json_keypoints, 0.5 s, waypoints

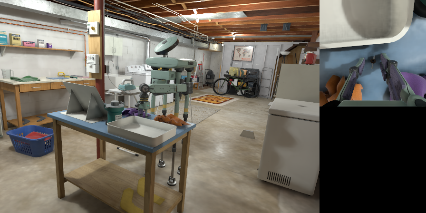R 635 123 23, 0 0 -100, -12 -99 0, 41. Base. Camera 1850 999 478, -83 -50 -22, -53 85 5
{"arm": {"points": [634.7, 123.3, 143.4, 638.1, 153.6, 23.4, 631.0, 93.0, 23.4]}, "base": [0.0, 0.0, 0.000]}

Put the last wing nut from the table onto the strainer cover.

{"arm": {"points": [634.5, 123.4, 142.0, 635.8, 133.7, 22.0, 633.4, 113.0, 22.0]}, "base": [-0.1, 0.2, 0.000]}
